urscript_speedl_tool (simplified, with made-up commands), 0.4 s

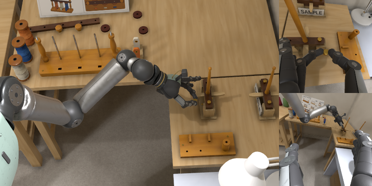R -193 1201 323, 8 20 98, 95 -30 -2, 126, tips 0 -75 145, 23 74 147, 0 74 147, -23 74 147. L 91 1371 862, 75 65 -13, -11 -8 -99, 9, tips 0 15 145, 23 -87 142, 0 -12 146, -23 -80 144. Camera 1492, -7 83 55, 100 8 0

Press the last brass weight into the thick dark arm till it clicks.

right: speedl(in_tool([0.001, 0.000, 0.003, 0.00, 0.00, 0.00]), a=5)
right: rq_move(0)
right: set_thumb([0.000, 0.000, 0.000])
right: set_index([0.000, 0.000, 0.000])
right: set_middle([0.000, 0.000, 0.000])
right: set_ring([0.000, 0.000, 0.000])
left: speedl(in_tool([0.019, -0.213, 0.005, -0.03, -0.03, -0.11]), a=5)
left: rq_move(255)
left: set_thumb([0.000, 0.002, 0.000])
left: set_index([0.000, -0.005, -0.004])
left: set_middle([0.000, -0.004, 0.000])
left: set_ring([0.000, -0.007, -0.005])
